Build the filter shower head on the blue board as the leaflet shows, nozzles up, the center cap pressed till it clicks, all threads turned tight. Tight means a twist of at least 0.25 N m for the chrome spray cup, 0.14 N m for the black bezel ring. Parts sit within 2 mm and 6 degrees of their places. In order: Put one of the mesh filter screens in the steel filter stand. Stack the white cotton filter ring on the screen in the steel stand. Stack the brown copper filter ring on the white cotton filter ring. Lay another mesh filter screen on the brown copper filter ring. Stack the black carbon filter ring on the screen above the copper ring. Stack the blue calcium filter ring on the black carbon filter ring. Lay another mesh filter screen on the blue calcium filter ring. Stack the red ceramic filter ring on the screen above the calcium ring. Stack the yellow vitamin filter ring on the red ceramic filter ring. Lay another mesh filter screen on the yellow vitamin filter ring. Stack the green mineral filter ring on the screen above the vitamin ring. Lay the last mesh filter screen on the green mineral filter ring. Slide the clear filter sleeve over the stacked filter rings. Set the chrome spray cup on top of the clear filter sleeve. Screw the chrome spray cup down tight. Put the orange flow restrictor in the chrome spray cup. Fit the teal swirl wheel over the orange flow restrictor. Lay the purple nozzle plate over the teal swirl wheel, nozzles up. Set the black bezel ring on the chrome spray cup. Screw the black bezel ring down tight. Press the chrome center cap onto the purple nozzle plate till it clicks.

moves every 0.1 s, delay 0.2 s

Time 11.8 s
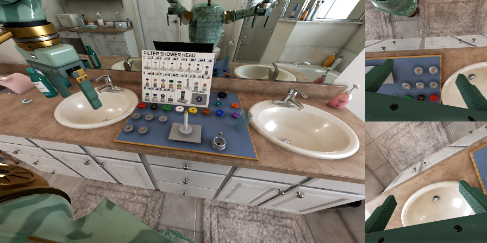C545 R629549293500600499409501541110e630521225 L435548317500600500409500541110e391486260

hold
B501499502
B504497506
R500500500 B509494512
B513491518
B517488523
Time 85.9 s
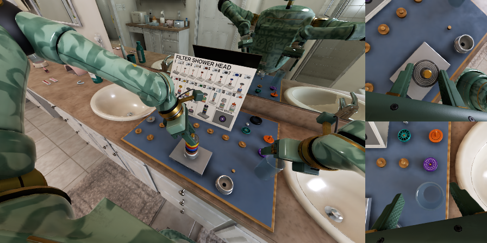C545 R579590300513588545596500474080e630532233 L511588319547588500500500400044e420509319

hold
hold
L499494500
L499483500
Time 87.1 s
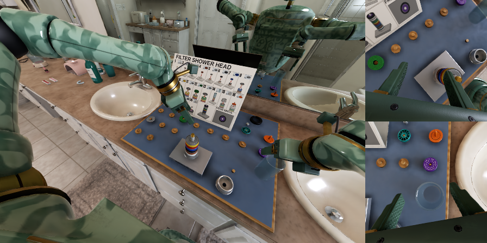C545 R579590300513588545596500474080e630532232 L507580341546588508518499402064e415512318

L494535543500486500500
L494536542500486500500
L494536539501486500500e517512510
L494536535501487500500
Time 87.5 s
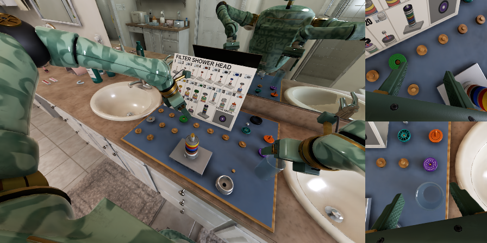C545 R579590300513588545596500474080e630532232 L504594359543589516537499407064e420518322

L495531527501490500500
L497525518
L499515508
L500506502
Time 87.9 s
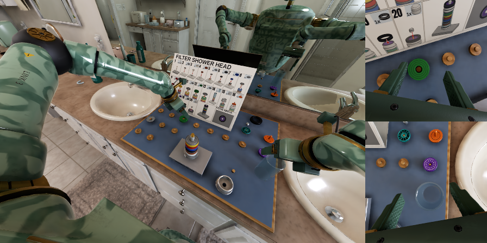C545 R579590300513588545596500474080e630532232 L502607371541588523550500413064e425524326

hold
hold
L500509500
L500517501
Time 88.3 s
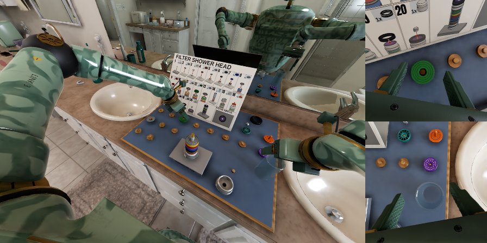C545 R579590300513588545596500474080e630532232 L502608372541588523550500413064e426525326

L500519501
L500515502
L500509501
hold
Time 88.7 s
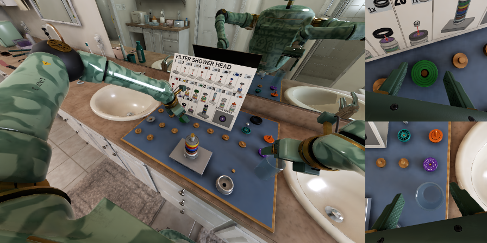C545 R579590300513588545596500474080e630532232 L502615373540588523550500413064e428528327

hold
L499499499
L499499499500500500477
hold
hold
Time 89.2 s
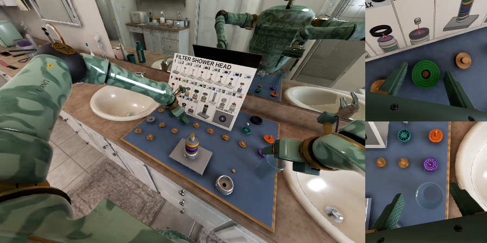C545 R579590300513588545596500474080e630532232 L502616373540588523550500413064e428529327

hold
L500498499
L500490498
L501479495
L502469485500504500500
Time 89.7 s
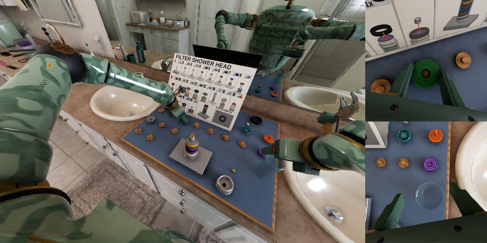C545 R579590300513588545596500474080e630532232 L502616373540588523550500413045e428528327

L504463473500509500500
L505462465500511500500
L505462461500512500500
L505462460500513500500
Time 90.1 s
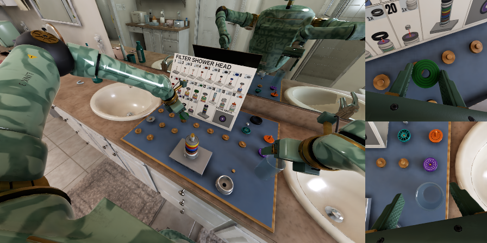C545 R579590300513588545596500474080e630532232 L504603365542588521543500410045e423520324

L506463459499513500500
L506465457499514501500
L506467456500515501500
L506472453500514500500
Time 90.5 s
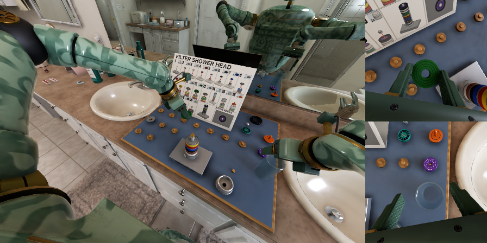C545 R579590300513588545596500474080e630532232 L506587349545588513527500404045e417512319

L507478451499512500500
L506489452499511500500
L506498457499511500500
L504504469500508500500
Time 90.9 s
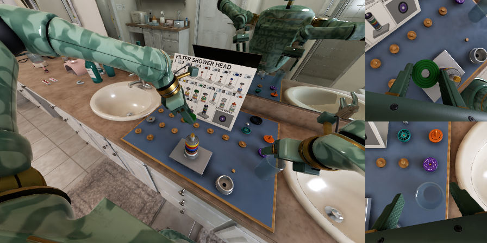C545 R579590300513588545596500474080e630532233 L510577330547588504509500400045e416507316

L502506481
L501505490
L500502496499500500500
hold
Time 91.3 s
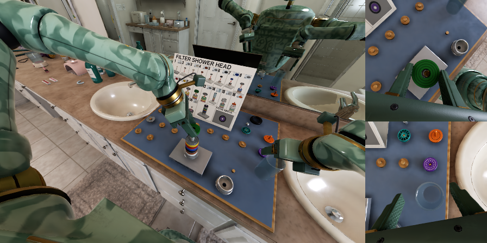C545 R579590300513588545596500474080e630532232 L511579318547588500500501400045e418506317

hold
L499503500
L499506500
L499510500
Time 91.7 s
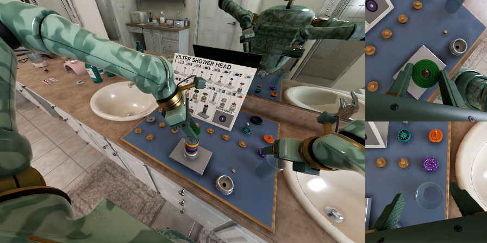C545 R579590300513588545596500474080e630532232 L511579318547588500500500400045e418506317

L500510500
L500507499
hold
hold
